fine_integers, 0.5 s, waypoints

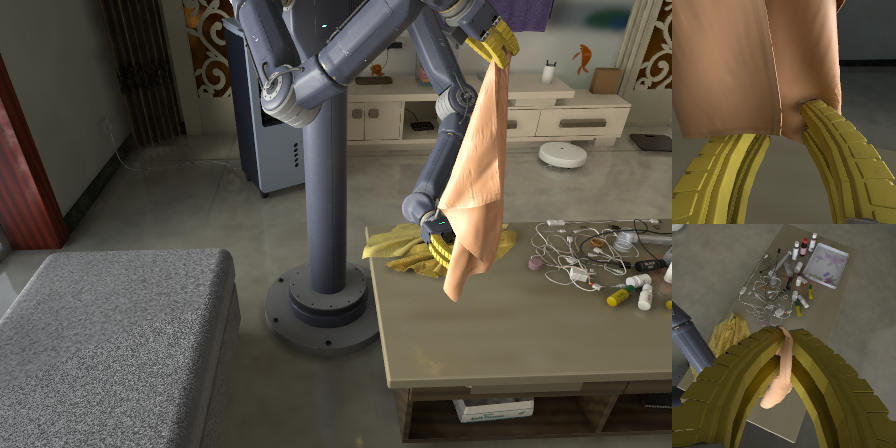R 681 -38 1200, 19 74 -65, 97 -25 0, 0. L 694 -55 716, 97 -24 -9, -24 -97 0, 33. Camera 1270 -849 1455, -68 48 -56, 58 82 -1
68146,-3835,120027,-19398,-15072,-8975,0,69420,-5540,71555,21827,-2706,20029,3267

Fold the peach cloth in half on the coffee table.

68716,-3235,120098,-20803,-13749,-9709,0,69696,-4471,71372,21941,-2627,20015,7287
